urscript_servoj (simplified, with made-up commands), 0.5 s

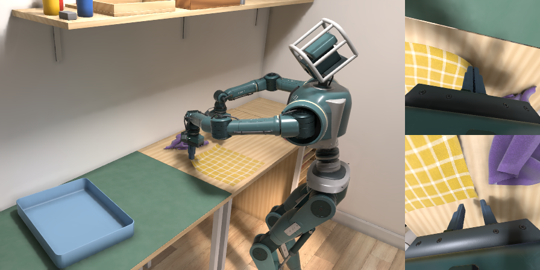R joints 85 29 -100 76 -88 79 -29, 528 -156 855, -6 2 -100, 97 -24 -7, 36. L joints 80 19 -96 63 86 -78 -58, 561 115 829, -1 0 -100, 97 -24 -1, 2. Torso joints 386. Base. Camera -157 1657 1723, 36 -84 -41, -90 -42 6
right: servoj([1.4750, 0.5046, -1.7395, 1.3229, -1.5404, 1.3703, -0.5070])
right: rq_move(172)
left: servoj([1.3928, 0.3269, -1.6830, 1.1032, 1.5030, -1.3538, -1.0166])
left: rq_move(251)
set_torso([0.386])
set_base([0.000, 0.000, 0.0000])

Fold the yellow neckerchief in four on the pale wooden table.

right: servoj([1.4118, 0.4482, -1.7778, 1.2409, -1.5434, 1.2992, -0.5377])
left: rq_move(255)
set_base([0.000, 0.000, -0.0001])
